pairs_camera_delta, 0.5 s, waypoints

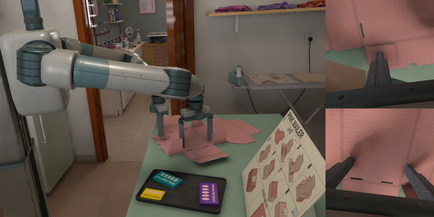R 157 154 1332, 6 94 33, 93 -17 32, 128. L -9 127 1422, 6 94 33, 36 29 -89, 0. Base. Camera 610, -6 -94 -33

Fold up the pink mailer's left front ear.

R: position x=+0 y=+13 z=+4 rotation rx=+0.0 ry=+0.0 rz=+0.1 grip=+1 | L: position x=-17 y=-51 z=+22 rotation rx=-0.1 ry=+0.0 rz=+0.1 grip=+1 | base forward=+0 left=+0 turn_left=+0.0
